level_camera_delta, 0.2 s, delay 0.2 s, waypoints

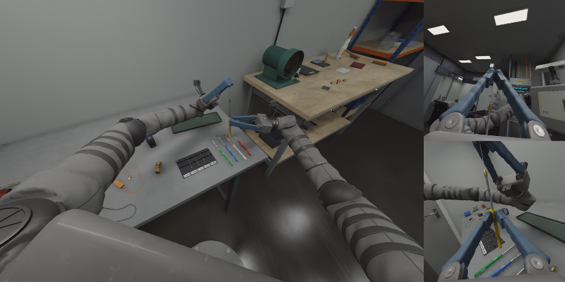R 89 398 481, -99 -11 -1, -2 13 99, 8. L 58 236 503, 54 -74 -39, -62 -4 -78, 0. Camera 575, 0 74 67, 100 0 0

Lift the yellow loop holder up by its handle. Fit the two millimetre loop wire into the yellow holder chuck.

R500500500500500500498 L500505499
